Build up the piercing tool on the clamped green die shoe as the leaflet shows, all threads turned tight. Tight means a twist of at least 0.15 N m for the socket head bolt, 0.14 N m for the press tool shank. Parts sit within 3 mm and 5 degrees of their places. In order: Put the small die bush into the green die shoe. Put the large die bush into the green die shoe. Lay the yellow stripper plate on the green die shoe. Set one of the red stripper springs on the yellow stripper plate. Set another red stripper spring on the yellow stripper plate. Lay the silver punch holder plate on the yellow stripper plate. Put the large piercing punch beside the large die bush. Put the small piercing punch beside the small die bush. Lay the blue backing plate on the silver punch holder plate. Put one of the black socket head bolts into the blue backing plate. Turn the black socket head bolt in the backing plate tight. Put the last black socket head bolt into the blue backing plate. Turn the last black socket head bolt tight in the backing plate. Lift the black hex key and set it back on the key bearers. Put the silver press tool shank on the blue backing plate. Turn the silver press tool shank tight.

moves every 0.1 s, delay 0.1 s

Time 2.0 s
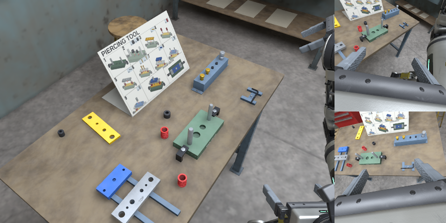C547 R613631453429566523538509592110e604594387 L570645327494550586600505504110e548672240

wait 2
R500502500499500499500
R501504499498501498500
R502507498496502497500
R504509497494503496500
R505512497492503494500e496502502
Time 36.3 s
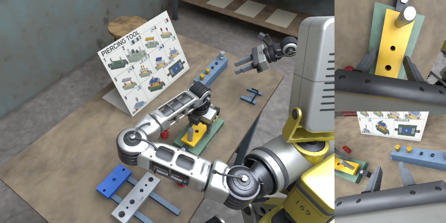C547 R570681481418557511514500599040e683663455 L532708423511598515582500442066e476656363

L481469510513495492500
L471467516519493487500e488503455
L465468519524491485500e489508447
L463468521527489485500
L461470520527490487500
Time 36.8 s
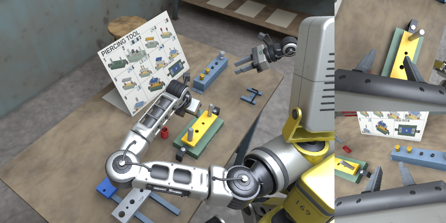C547 R570681481418557511514500599040e683663455 L520693430524587542587500451066e472656345

L460473519525491489500
L466482516520493491500
L473491512514495494500
L485496507507497497500
hold
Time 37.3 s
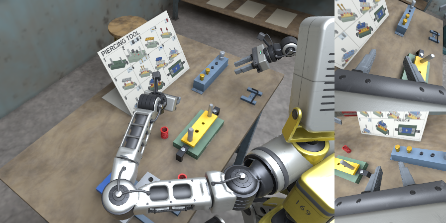C547 R570681481418557511514500599040e683663455 L501681439529557577594500465066e471662327

hold
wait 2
R500499500
R500496500e500497500 L500497500e500495499
R500490500e500491500 L500490500e500488499
R500483500e500483500 L500482500e500482499
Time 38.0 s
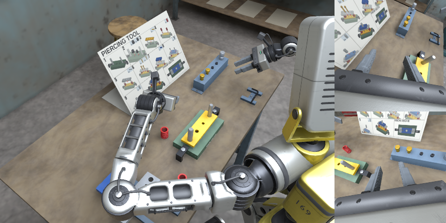C547 R570680481418557511514500599040e683662455 L501681439529557577594500465066e471662327

R500478500e500478500 L500477500e500478500
R500473500e500476500 L500472500e500476500
R500473500e500477500 L500473500e500477500
R500477500e500479500 L500477500e500479500
R500482500e500481500 L500482500e500481500
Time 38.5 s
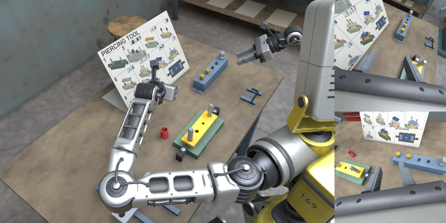C547 R570668481418557511514500599040e683651455 L500668439529557577594500465066e471650327

R500482500e500481500 L500482500e500482500
R500482500e500482500 L500483500e500482500
R500482500e500482500 L500482500e500482500
R500483500e500482500 L500482500e500482500
R500482500e500482500 L500482500e500482500
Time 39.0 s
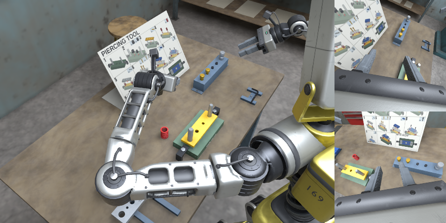C547 R570658481418557511514500599040e683641455 L501658439529557577594500465066e471640327

R500481500e500482500 L500482500e500482500
R500483500e500482500 L500483500e500482499
R500488500e501483499 L500488500e500483499
R500495500e501490499 L500495500e499491499
Le500497499
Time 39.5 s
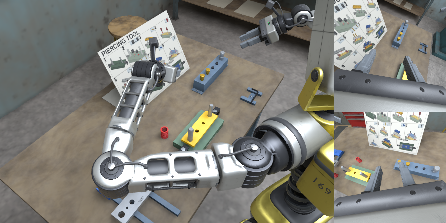C547 R570649481418557511514500599040e683632455 L501649439529557577594500465066e471631327

R500500500 L500500500
hold
hold
B500500501
B500500508
B499500522
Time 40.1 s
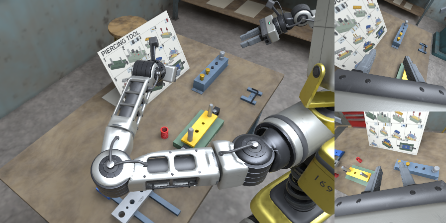C547 R570649481418557511513500599040e683631455 L500649439529557577594500466066e471630327

L499500499 B499500538
R498499499 B499500552
L499500499 B499500563
R499500500 B499500570
L500499499 B498500572
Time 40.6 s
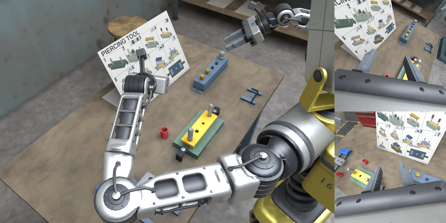C547 R555649476418557501501500600040e667631466 L491649426519557580597500478066e477630307

B498500570
B499500565
B499500557
B499500545
B499500530
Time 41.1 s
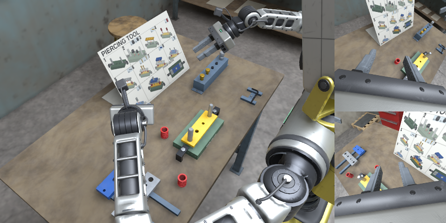C547 R523649459421557478474500597040e638631478 L476649393496557582600500505066e493630278

L501500501 B500500514
R501500502 L500501503
hold
L500500500
hold
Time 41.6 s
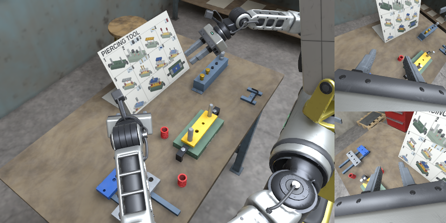C547 R518649455422557474469500595040e631631480 L474649386492557582599500510066e497630272

hold
hold
L507512511500502500500
L514524523500505500497
L518533530500508500500
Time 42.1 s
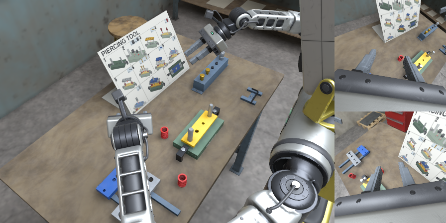C547 R518649454422557474469500595040e631631480 L475651387492557582600500509066e497631273

L519535532501509500497
L520536532501510500500
L520536531501511500497
L519537531501511500500
L520538530501511500500
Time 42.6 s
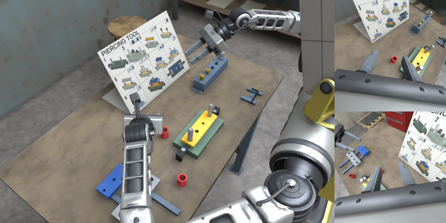C547 R518649454422557474469500595040e631631480 L485669404507556583600500492057e490638287

L519539529501511500500e496522532
L518539528501511500500e498522532
L517540526501510500500
L516541523501509500497
L511535516501506500500
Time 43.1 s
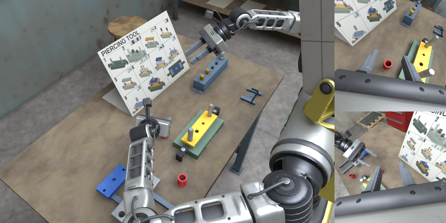C547 R518649454422557474469500595040e631631480 L495690420524555580596500472057e488651304

L506526509500504500500
L502513504
L501504501
hold
hold
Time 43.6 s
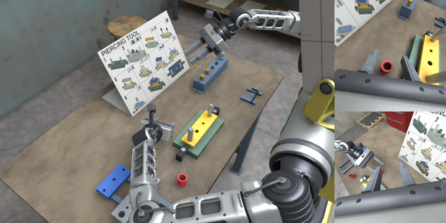C547 R518649454422557474469500595040e631631480 L498702425529554579594500465054e491659311

hold
hold
L499511500
L499521500500500501496
L500526500
L500524500501500500496
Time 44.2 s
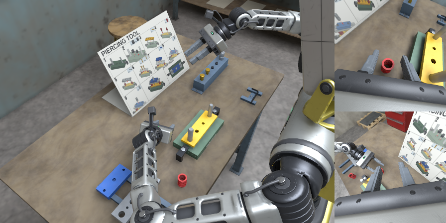C547 R518649454422557474469500595040e631631480 L498706425529554579594500465050e492661311

L500517501
L500509500
L500503500
L500501500
L500500500500500500460
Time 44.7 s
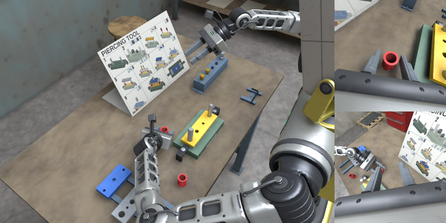C547 R518649454422557474469500595040e631631480 L498714425529554579594500465046e494666312

L500500500500500500460
L500500500500500500490
L500500500500500500490
L500500500500500500490
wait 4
L501486500
L504471501500502500500
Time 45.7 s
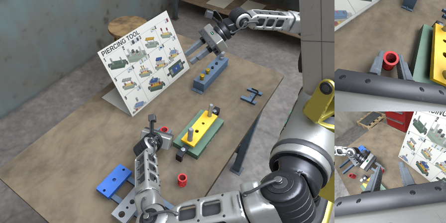C547 R518649454422557474469500595040e631631480 L498714425529554579594500465031e494666312

L512461504500504500500
L521460507500505500500
L530462510500506500500
L536467512500507500500
L540472513500507500500
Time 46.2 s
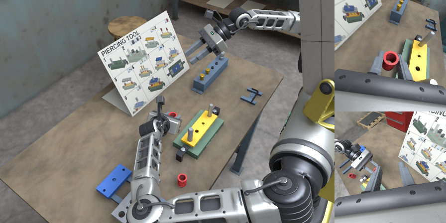C547 R518649454422557474469500595040e631631480 L508694428535554577591500458031e490657314

L542476514500507500500e497484521
L544480515500507499500
L545482515500507499500
L545486515500507500500
L544490515501506500500
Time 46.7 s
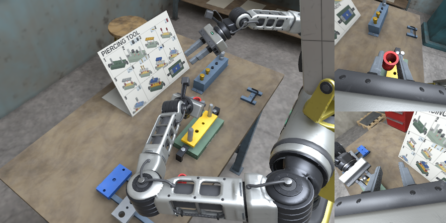C547 R518649454422557474469500595040e631631480 L531682436545554571585500447031e489649325

L534501511500504500500
L522509507500502500500
L510508503
hold
hold
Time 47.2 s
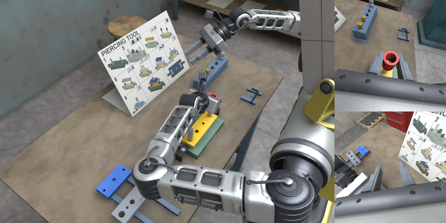C547 R518649454422557474469500595040e631631480 L544684440549554569582500442031e491649336

L499502500
L499504500
L500507500
L500510500
L500515500
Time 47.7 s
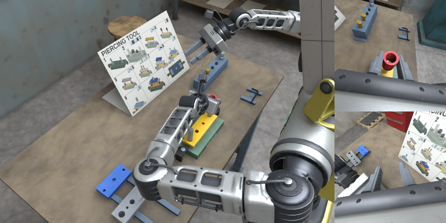C547 R518649454422557474469500595040e631631480 L544686440549554569582500442031e491650335

L500520500
L500523500
L500525500
L500523500
L500519500
